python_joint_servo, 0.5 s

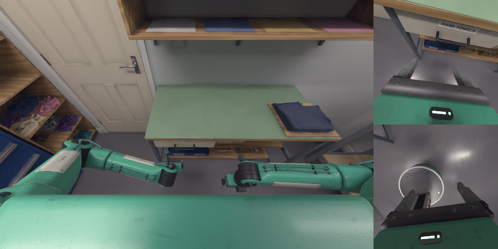R joints 43 60 -96 135 39 -76 84, 274 -236 833, 0 0 -100, -1 -100 0, 110. L joints 50 30 -110 117 1 -85 107, 414 82 798, 62 0 -78, 0 -100 0, 94. Torso joints 743. Base. Head 0 52. Camera 129 -1 1527, 61 0 -79, 0 -100 0
right.servo_j([0.755, 1.050, -1.683, 2.363, 0.676, -1.333, 1.461])
right.gripper.move(0.110)
left.servo_j([0.867, 0.523, -1.921, 2.046, 0.014, -1.489, 1.872])
left.gripper.move(0.094)
torso.move(0.743)
base.move(0.000, 0.000, 0.000)
head.move(0.000, 0.908)

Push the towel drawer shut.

right.servo_j([0.756, 1.051, -1.683, 2.362, 0.677, -1.332, 1.459])
left.servo_j([0.842, 0.671, -1.969, 2.209, 0.054, -1.482, 1.871])
left.gripper.move(0.110)
